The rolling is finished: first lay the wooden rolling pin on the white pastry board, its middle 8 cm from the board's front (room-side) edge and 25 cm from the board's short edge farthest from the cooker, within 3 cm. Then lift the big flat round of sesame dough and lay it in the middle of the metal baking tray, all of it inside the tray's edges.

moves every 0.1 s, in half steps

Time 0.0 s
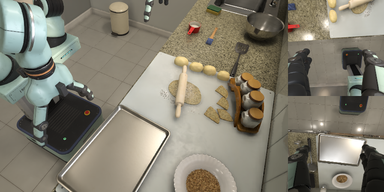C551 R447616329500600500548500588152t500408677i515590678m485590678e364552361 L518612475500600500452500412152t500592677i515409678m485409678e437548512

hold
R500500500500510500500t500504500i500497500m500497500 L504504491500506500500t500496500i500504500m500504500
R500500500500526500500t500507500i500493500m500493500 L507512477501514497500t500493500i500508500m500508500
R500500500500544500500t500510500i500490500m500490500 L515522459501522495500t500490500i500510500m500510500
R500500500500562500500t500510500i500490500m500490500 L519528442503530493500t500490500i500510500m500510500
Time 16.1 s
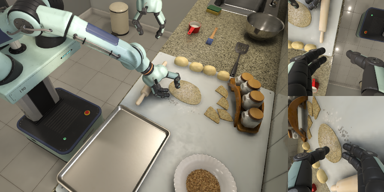C551 R537672402564577508424564490038t500469677i515530678m485529678e412582399 L511636462506600496403507523061t500543676i515459678m485459678e438549517

hold
hold
hold
Ri500503502
hold
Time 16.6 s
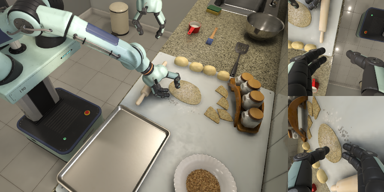C551 R537672402564577508424564490038t500469677i515530678m485529678e412582399 L511636462506600496403507523061t500543676i515459678m485459678e438549517

hold
R512506500i500503501
R522504501
R527504503
R525504504i500502500
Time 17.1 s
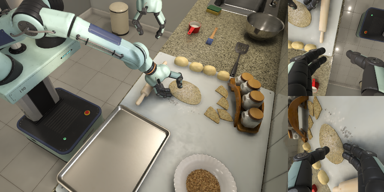C551 R540672402563577508424564490040t500469677i515530679m485531678e414585400 L511636462506600496403507523061t500543676i515459678m485459678e438549517

R522502501501500495500
R519496500502500492500
R517492501501500490500i500500499m500501500
R518488503500500488500m500499500
R518484503500500488500i500499499 L500500500
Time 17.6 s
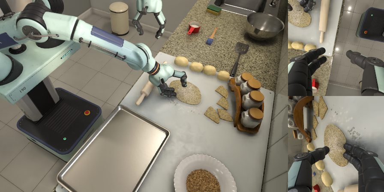C551 R545670403568573509428569490042t500469677i515532678m485534679e415588400 L511636462506600496403507523061t500543676i515459678m485459678e438549517

R517484501503500489500i500498500m500497500
R518488503502500492500i500498500m500496499
R518492503501500495500m500496499
R515496502
R512498500i500499500
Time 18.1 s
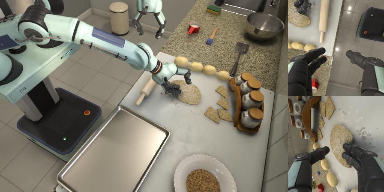C551 R550667403572569510432573491038t500469677i515530678m485529678e416590399 L512636462506600496403507523061t500543676i515459678m485459678e438549517

R509500499
R510500501
hold
R505500501
R504498500
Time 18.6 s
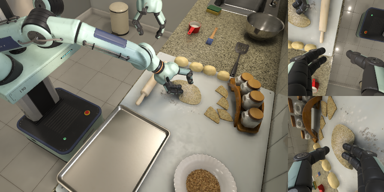C551 R552667404572568510432573491038t500469677i515529678m485529678e417593400 L511636462506600496403507523061t500543676i515459678m485459678e438549517

R504500500
R504500500
R503500501
R503500501m500501500
hold
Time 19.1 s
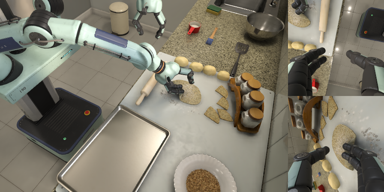C551 R553667404572568510432573491038t500469677i515529678m485529678e417594400 L511636462506600496403507523061t500543676i515459678m485459678e438549517

R503500501
hold
R503500501
hold
hold
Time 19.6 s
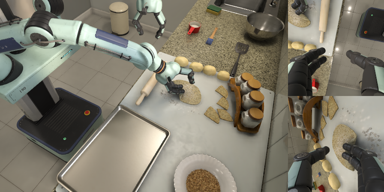C551 R553667404572568510432573491038t500469677i515529678m485530678e418595401 L511636462506600496403507523061t500543676i515459678m485459678e438549517

R500496500
R500482500
R495468499499500503500
R477472497498500513500
R462488495496500521500
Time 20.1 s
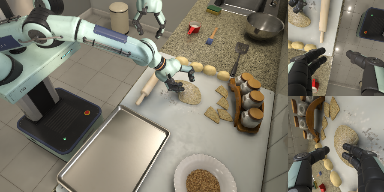C551 R551662403570571509430570491038t500469677i515529678m485530678e417592402 L511636462506600496403507523061t500543676i515459678m485459678e438549517

R455508494495500524500
R454524493498500524500
R466536497497500523500
R483540499498500520500
R498538501498500515500
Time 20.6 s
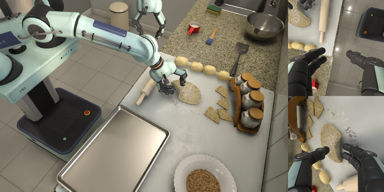C551 R542669402554584507417555489038t500469677i515529678m485530678e417593404 L511636462506600496403507523061t500543676i515459678m485459678e438549517

R506528499497500511500
R514516501499500503500
R523504503501500495500t500502500i500498500m500499500
R521500504502500492500t500505500i500495500m500496500
R517504501501500490500t500505500i500495500
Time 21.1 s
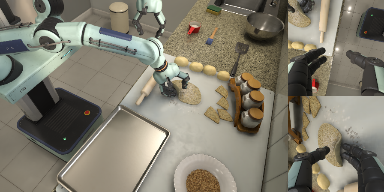C551 R545673403553585507416553489035t500471677i515527678m485528678e421603405 L512636462506600496403507523061t500543676i515459678m485459678e438549517

R512504500t500505500i500495500m500496500
R507504500t500505500i500495500m500496501
R505504501t500505500i500495500
R504504500t500505500i500495500m500496501
R500506500t500505500i500495500m500495500
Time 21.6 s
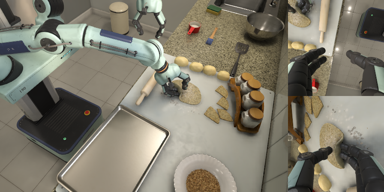C551 R547673403555583507418556489020t500479677i515520678m485522678e421605405 L511636462506600496403507523061t500543676i515459678m485459678e438549517

R497506499t500505500i500495500m500495500
R496506500501500502500t500505500i500495500m500495500
R496504500499500503500t500505500i500495500m500496500
Rt500505500i500495500m500496500
R500500500t500506500i500495500m500496501
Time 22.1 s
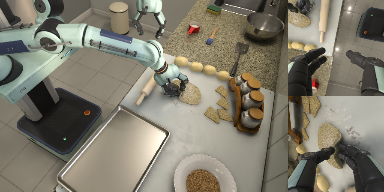C551 R546674403554584507417555489007t500485677i515514678m485515678e421604405 L511636462506600496403507523061t500543676i515459678m485459678e438549517

R503490498t500506500i500494500m500496501
R509480499501500497500t500506500i500494500m500495500
R512468500502500492500t500507499i500493499m500492499
R515462502501500490500t500507499i500492499m500492499
R515464502501500490500t500503499m500492499
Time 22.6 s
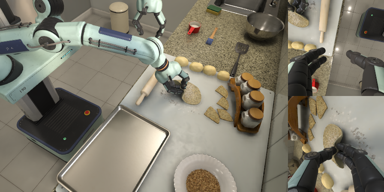C551 R549668403558581508419558489000t500491678i515510680m485511680e420603405 L511636462506600496403507523061t500543676i515459678m485459678e438549517

R511474503502500492500m500491498
R507486500501500495500t500508497i500493497m500493497
Rt500512495i500491496m500491496
Rt500515494i500489495m500490495
Rt500514494
hold
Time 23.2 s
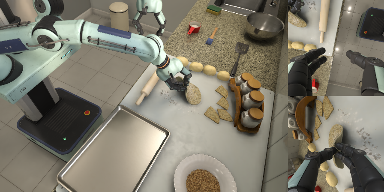C551 R551665403561579508422561489000t500491678i515508680m485509679e420601405 L512636462506600496403507523061t500543676i515459678m485459678e438549517

R503490501500502496500
R511478503499502491500
R521458504497504488500
R529444506495504484500
R527432507494506482500
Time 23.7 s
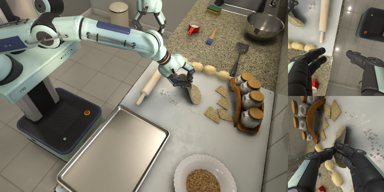C551 R555657404567574505427568490000t500491678i515508680m485509679e419599406 L512636462506600496403507523061t500543676i515459678m485459678e438549517

R521424504495506484500
R510414501495504487500
R499410498493502492500
R483418482493498497500
R463434457495496503500
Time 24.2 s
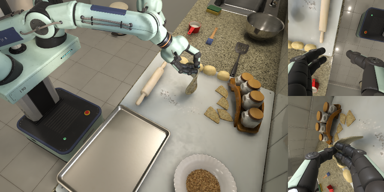C551 R556636403574567500433573488000t500491678i515508680m485509679e416589409 L512636462506600496403507523061t500543676i515459678m485459678e438549517

R446456429497492507500
R438476416499490510500
R436490412501488513500
R435494411501488513500
R434492409501488513500e466474427
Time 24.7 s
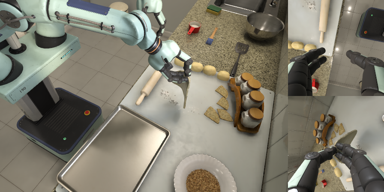C551 R541630382568573505429567481000t500492678i515508680m485509679e406574394 L512636462506600496403507523061t500543676i515459678m485459678e438549517

R432492410499488514500e470484430
R434492409499490514500e474490436
R435494411502490515500
R435492411502488515500
R434492409501488513500
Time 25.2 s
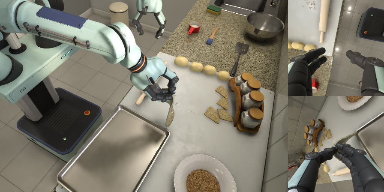C551 R523628359557581512423558474000t500492678i515508680m485509679e398571377 L512636462506600496403507523061t500543676i515459678m485459678e438549517

R435494411501488513500
R434498413501490513500
R432508417500490512500
R430520425499492510500
R430534437501494509500
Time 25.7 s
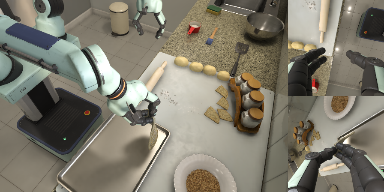C551 R505629336548586517421551466000t500492678i515508680m485509679e393573365 L512636462506600496403507523061t500543676i515459678m485459678e438549517

R432550452501496506500
R434560463
R433564470
R434566472499500503500
R437568472
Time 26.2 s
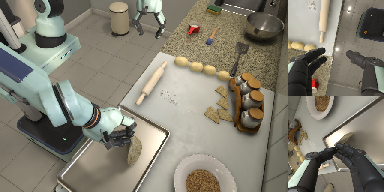C551 R487645326545587518420548465000t500492678i515508680m485509679e381567357 L511636462506600496403507523061t500543676i515459678m485459678e438549517

R437568472
R434568472501498502500
R434568472
R437568472501500502500
R441562475
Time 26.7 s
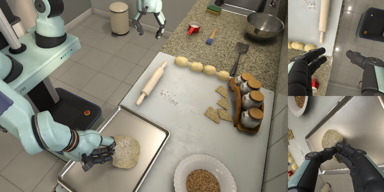C551 R470663319544588519419548465000t500492678i515508680m485509679e372566350 L511636462506600496403507523061t500543676i515459678m485459678e438549517

R445554477
R453544479
R465532484
R478518490
R491506496499500503500
